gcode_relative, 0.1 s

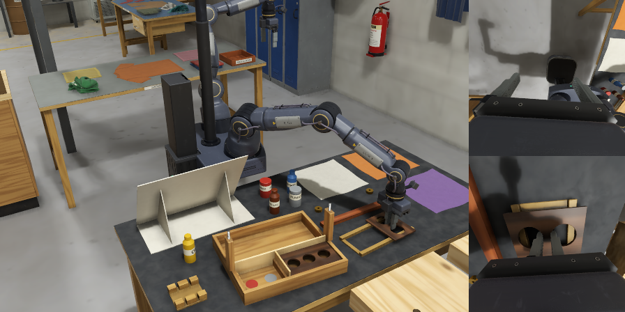R 401 -699 23, 0 0 -100, 12 -99 0, 15. L 408 272 483, 0 0 -100, 0 -100 0, 110. Base. Camera -620 -1711 1060, 33 81 -48, 92 -40 -4

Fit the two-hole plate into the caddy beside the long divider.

T1 G91 G1 X-0.3 Y0.5 Z1.9 A0.0 B0.0 C0.0 S8.6
